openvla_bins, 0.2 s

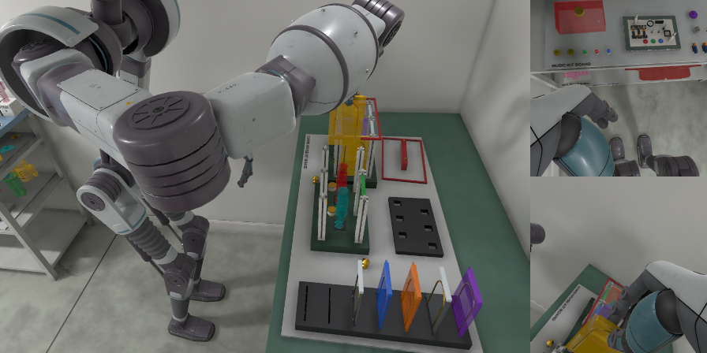R 205 -201 887, 8 72 69, 13 -70 71, 3, tips 22 45 154, 33 69 154, 9 68 155. L -141 -10 1328, -58 80 15, -76 -47 -46, 119, tips 21 14 152, 30 -130 154, 6 -130 154. Base. Camera 1635, -7 -75 -65

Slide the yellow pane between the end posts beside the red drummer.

128 130 130 128 128 128 1 128 128 128 128 128 128 128 128 128 128 128 128 128 128 128 255 128 128 128 128 128 128 128 128 128 128 128 128
